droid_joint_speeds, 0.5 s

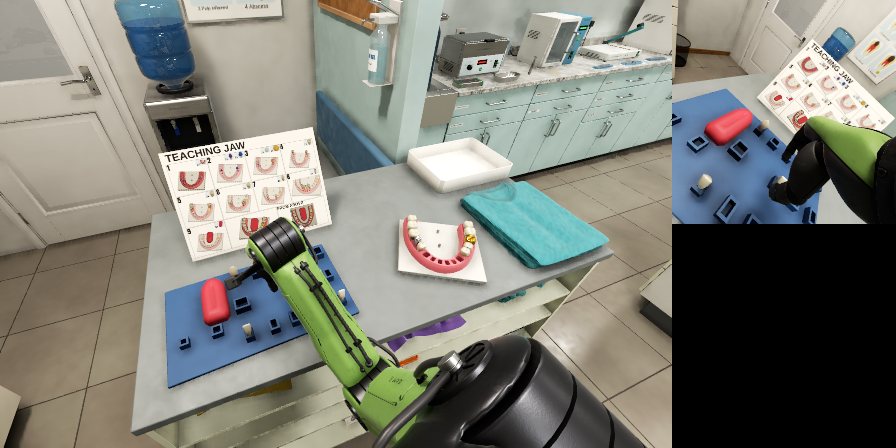R joints 19 10 120 -102 8, 522 -225 130, -1 -7 -100, 98 -17 0, 23, tips 15 21 125, 15 74 126, 6 43 74, -10 40 66. Torso joints 780. Base. Head -42 42. Camera 115 -55 662, 55 -50 -67, -67 -74 0

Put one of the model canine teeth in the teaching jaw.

[0.02, -0.01, -0.04, 0.01, -0.01, 0.76, 0.000, 0.000, 0.000, 0.000, 0.000, 0.000, 0.000, 0.000, 0.000, 0.000, 0.000, 0.000, 0.000, -0.063, 0.005, -0.309, 0.00, 0.00]
